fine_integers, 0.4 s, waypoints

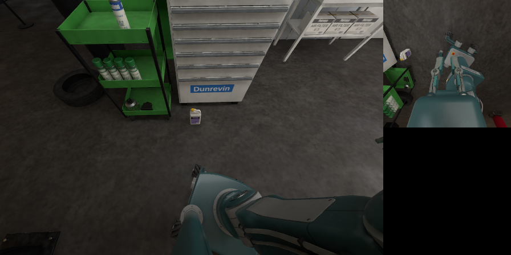R 309 -279 294, 8 -15 -99, -89 -47 0, 14. Base. Camera 2 178 624, 45 17 -88, 35 -94 0
30926,-27868,29365,26098,-15764,2184,1386,0,0,0

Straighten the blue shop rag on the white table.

30919,-27881,29366,26109,-15770,2168,1385,4322,-2654,-65
